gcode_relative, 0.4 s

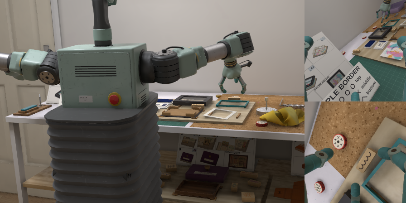R 709 -404 886, 52 -7 -85, -84 12 -53, 83, tips 0 -49 146, 44 25 146, -43 25 146. L 433 316 1029, 65 -75 -10, -74 -66 11, 142, tips 0 82 147, 71 -41 147, -71 -41 147. Base. Camera -1410 -550 1313, 94 25 -22, 25 -97 -5

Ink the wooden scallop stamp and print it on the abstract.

T1 G91 G1 X10.2 Y-1.3 Z-27.5 A0.0 B-0.4 C-0.6 S83.0
